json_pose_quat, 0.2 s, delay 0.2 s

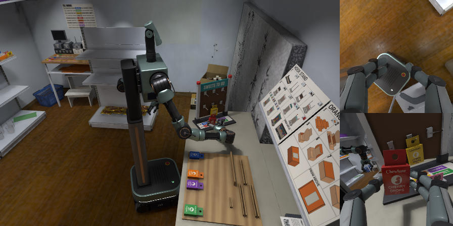R 460 -162 898, -11 99 -13, 97 7 -25, 50, tips 0 -34 145, 12 33 146, -12 33 146. L 53 292 771, -34 14 -93, 82 52 -22, 39, tips 0 29 146, 12 -28 146, -12 -28 147. Base. Camera -123 -1423 1878, 17 82 -55, 98 -22 -3
{"right": {"position": [0.460, -0.162, 0.898], "rotation": [0.542, -0.570, -0.492, -0.374], "gripper": 0.050, "thumb": [0.000, -0.034, 0.145], "index": [0.012, 0.033, 0.146], "middle": [-0.012, 0.033, 0.146]}, "left": {"position": [0.053, 0.292, 0.771], "rotation": [0.184, -0.487, -0.853, 0.022], "gripper": 0.039, "thumb": [0.000, 0.029, 0.146], "index": [0.012, -0.028, 0.146], "middle": [-0.012, -0.028, 0.147]}, "base": [0.000, 0.000, 0.000]}

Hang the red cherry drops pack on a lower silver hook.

{"right": {"position": [0.463, -0.111, 0.893], "rotation": [0.530, -0.474, -0.520, -0.473], "gripper": 0.035, "thumb": [0.000, -0.017, 0.141], "index": [0.012, 0.021, 0.144], "middle": [-0.012, 0.021, 0.144]}, "left": {"gripper": 0.040}}
